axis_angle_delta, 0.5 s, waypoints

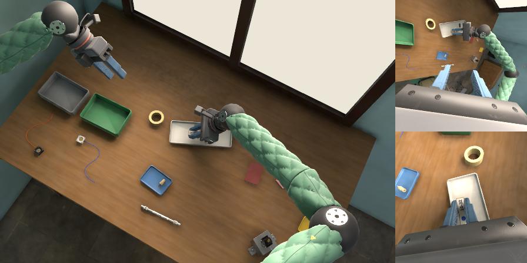R 791 -101 46, -15 57 -81, 97 26 0, 17. L 738 124 421, -9 -64 -76, -7 -76 65, 50. Camera 242 -249 1471, 36 9 -93, 33 -94 4

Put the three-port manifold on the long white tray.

right position: -0.1 -0.1 -2.3; rotation: 0.04 0.18 -0.98 0.7; gripper: 0.0
left position: 0.0 0.0 0.0
